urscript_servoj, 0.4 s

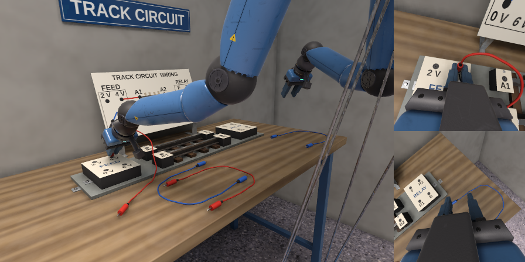R joints 32 -11 124 0 -73 0, 431 -437 211, 55 -34 -77, -53 -85 0, 38. L joints 11 15 64 17 -32 -22, 673 300 78, 76 0 -65, 0 -100 0, 12. Torso joints 794. Base. Camera -102 608 342, 72 -65 -26, -68 -74 -4
servoj([0.5600, -0.1968, 2.1593, 0.0043, -1.2673, -0.0044]) # right
rq_move(151) # right
servoj([0.1982, 0.2605, 1.1255, 0.2890, -0.5580, -0.3808]) # left
rq_move(221) # left
set_torso([0.794])
set_base([0.000, 0.000, 0.0000])

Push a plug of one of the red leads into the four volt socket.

servoj([0.5532, -0.1925, 2.1575, -0.0016, -1.2712, 0.0015]) # right
servoj([0.1973, 0.2793, 1.0665, 0.2894, -0.5414, -0.3856]) # left
rq_move(255) # left
set_torso([0.793])
set_base([0.000, 0.000, -0.0001])
